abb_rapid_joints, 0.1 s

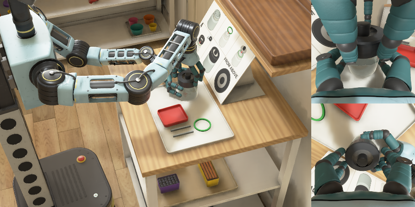R joints 81 25 -68 64 -106 102 95, 590 -182 101, 0 0 -100, -50 86 0, 79, tips 18 -47 131, 19 48 131, -19 48 131, -19 -48 131. L joints 35 -8 -32 63 -107 39 -153, 587 -179 48, 37 -90 -20, -92 -38 0, 66, tips 19 40 130, 19 -42 132, -19 -45 131, -19 43 132. Torso joints 565. Camera -4 -1359 1222, 26 67 -69, 92 -40 -5
T_ROB_R: MoveAbsJ [81.3,25.5,-68.1,63.8,-105.7,102.5,94.9], vmax, fine, tool0;
T_ROB_R: g_MoveTo 79.4;
T_ROB_R: Set_thumb [18.4,-47.5,130.7];
T_ROB_R: Set_index [18.6,48.1,131.2];
T_ROB_R: Set_middle [-18.6,48.0,131.2];
T_ROB_R: Set_ring [-18.6,-47.9,131.0];
T_ROB_L: MoveAbsJ [34.5,-8.4,-32.2,63.4,-106.5,39.4,-153.3], vmax, fine, tool0;
T_ROB_L: g_MoveTo 66.0;
T_ROB_L: Set_thumb [19.0,40.2,130.2];
T_ROB_L: Set_index [18.6,-41.9,131.6];
T_ROB_L: Set_middle [-18.6,-45.2,131.1];
T_ROB_L: Set_ring [-18.6,42.6,131.5];
Set_torso [564.7];

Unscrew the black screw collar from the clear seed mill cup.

T_ROB_R: MoveAbsJ [81.3,25.4,-68.0,63.7,-105.7,102.5,95.6], vmax, fine, tool0;
T_ROB_R: g_MoveTo 70.8;
T_ROB_R: Set_thumb [18.4,-40.5,130.7];
T_ROB_R: Set_index [18.6,43.1,131.2];
T_ROB_R: Set_middle [-18.6,42.0,131.2];
T_ROB_R: Set_ring [-18.6,-41.9,131.0];
T_ROB_L: MoveAbsJ [34.5,-8.5,-32.0,63.1,-106.2,39.4,-153.7], vmax, fine, tool0;
T_ROB_L: g_MoveTo 51.0;
T_ROB_L: Set_thumb [18.1,7.2,123.1];
T_ROB_L: Set_index [20.6,9.1,113.6];
T_ROB_L: Set_middle [-16.6,9.8,113.1];
T_ROB_L: Set_ring [-16.6,-9.4,113.5];
